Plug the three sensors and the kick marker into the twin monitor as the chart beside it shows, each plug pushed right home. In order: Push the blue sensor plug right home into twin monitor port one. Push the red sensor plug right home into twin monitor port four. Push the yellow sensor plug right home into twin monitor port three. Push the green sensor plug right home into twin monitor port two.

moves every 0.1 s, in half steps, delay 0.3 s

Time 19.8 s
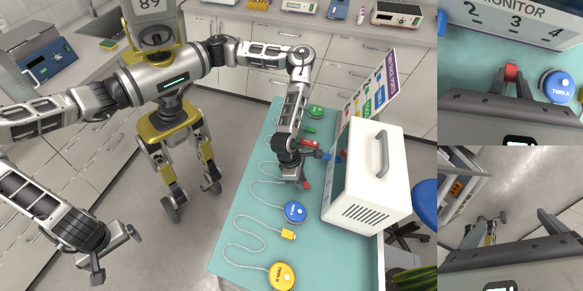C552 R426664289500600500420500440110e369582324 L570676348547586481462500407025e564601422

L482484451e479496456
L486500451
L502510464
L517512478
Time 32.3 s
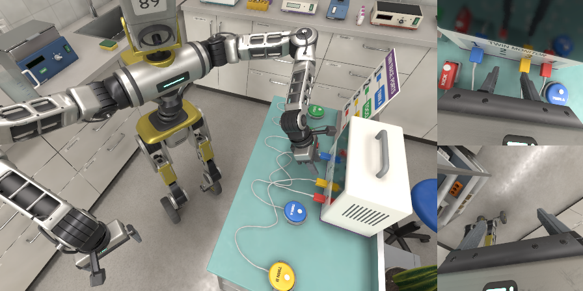C552 R426664289500600500420500440110e369582324 L580664362552583479462500408046e568594443

L512502610503500504500
L512502610503500504500
L510500609503500504500
L511502607503500504500
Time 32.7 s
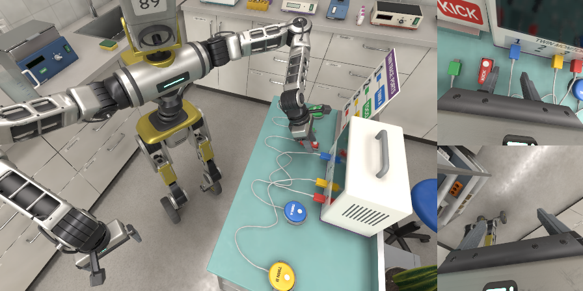C552 R426664289500600500420500440110e369582324 L583664386549585479461499408046e567600470

L511504591
L509506569501500503500
L508510539
L510514515502500501500
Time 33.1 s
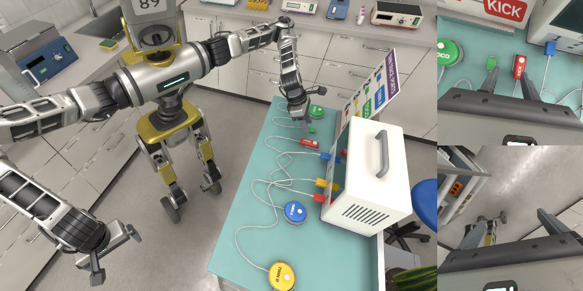C552 R426664289500600500420500440110e369582324 L585664409547586479461499408046e555610494

L507512504
L503506499
hold
hold
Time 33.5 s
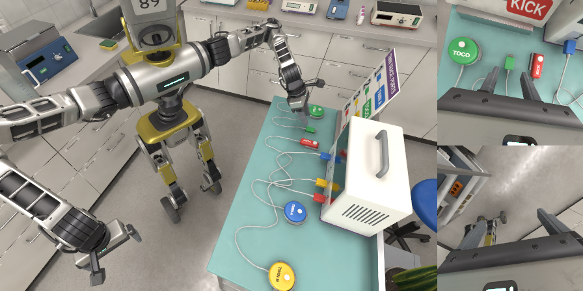C552 R426664289500600500420500440110e369582324 L587667416546587480460500408046e551613499

L506514497500498500500
L515530494
L521544491500496500500
L522548489
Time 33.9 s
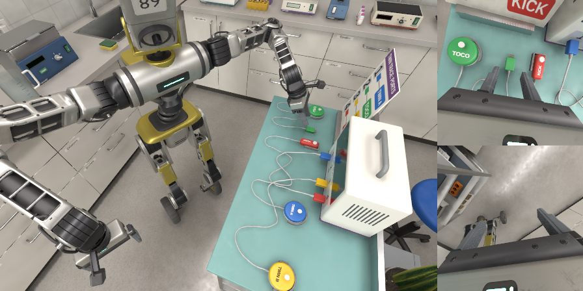C552 R426664289500600500420500440110e369582324 L587667416546587480460500408046e552613499

L519542490
L516530493
L508516498
L503504499
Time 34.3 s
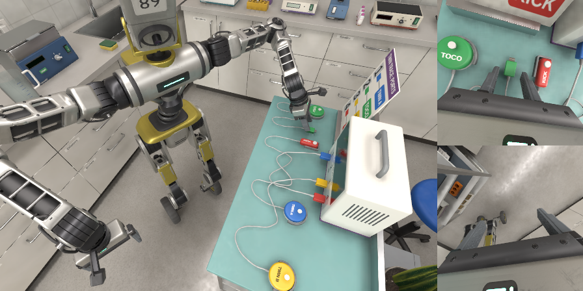C552 R426664289500600500420500440110e369582324 L592677414546587481462500407046e556610493

hold
hold
L500500500500500500460
L500500500500500500460
L500500500500500500460
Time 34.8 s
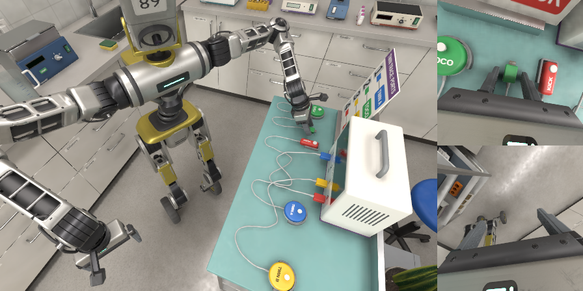C552 R426664289500600500420500440110e369582324 L593680414546587481462500407046e557610492

L500500500500500500490
L500488500500500500490
L500466500500500500490
L497448496
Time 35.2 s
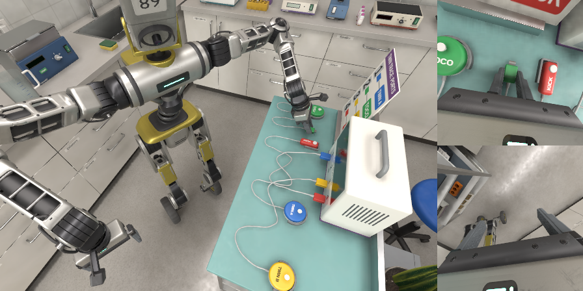C552 R426664289500600500420500440110e369582324 L593680414546587481462500407025e557610492

L496442491
L490452474
L481470453
L473488430
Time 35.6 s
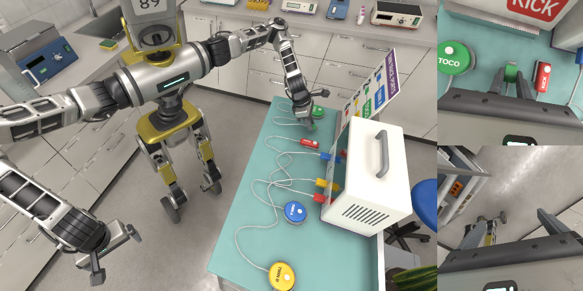C552 R426664289500600500420500440110e369582324 L593672413546587481462500407025e556610493

L465496411
L462498401
L459500397
L458500399
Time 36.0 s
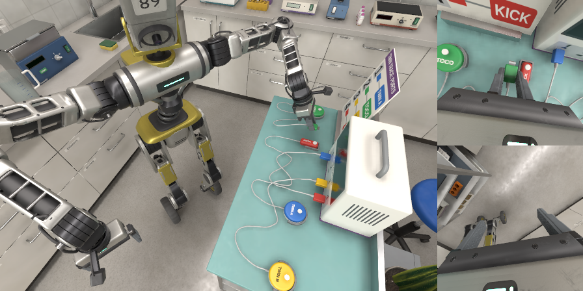C552 R426664289500600500420500440110e369582324 L588666401546587481462500407025e564605480

L457500400
L468502411
L480506429
L501514450
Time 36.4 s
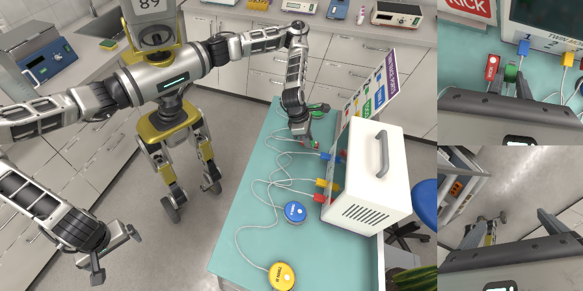C552 R426664289500600500420500440110e370582324 L579666379546587481463500407025e569600454

L525526468
L537526479
L533516486
L521504491
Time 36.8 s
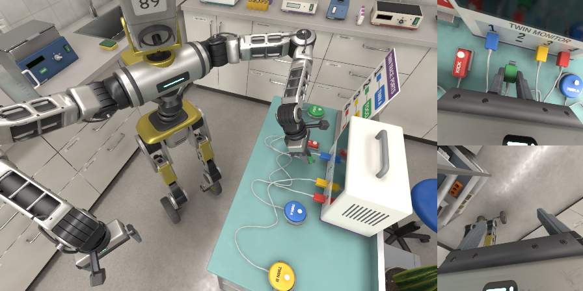C552 R426664289500600500420500440110e369582324 L577668365546587481463500407025e569601442

L510500494
hold
L502500501
hold
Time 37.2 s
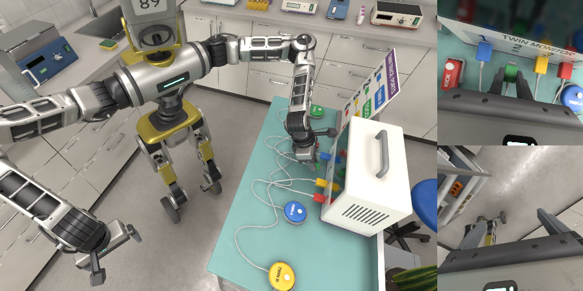C552 R426664289500600500420500440110e369582324 L583671362546587481462500407025e569602440

hold
hold
L512500495
L521500491
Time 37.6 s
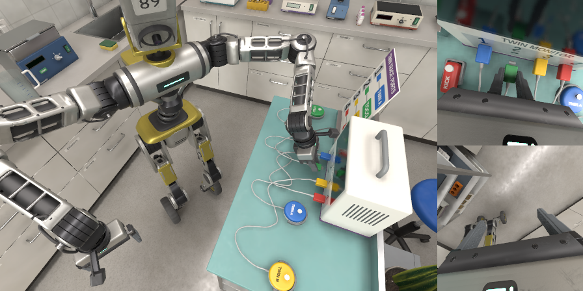C552 R426664289500600500420500440110e369582324 L583671362546587481462500407025e569602440

L521500491
L518500492
L516500493
L516500493
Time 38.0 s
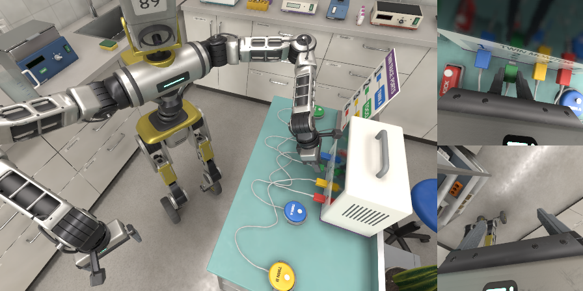C552 R426664289500600500420500440110e369582324 L587671361546587481462500407025e569602440

L520500493
L523500492
L522500494
hold
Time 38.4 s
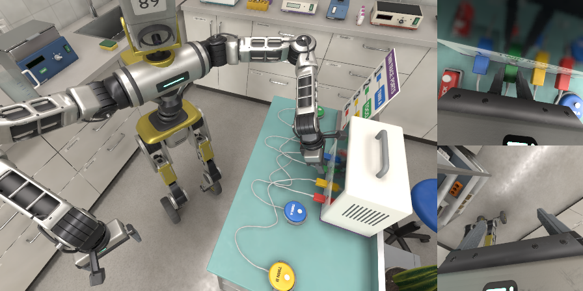C552 R426664289500600500420500440110e369582324 L588671360545587481462500407025e569602439

hold
L507500499
L499500502
hold
L499500502
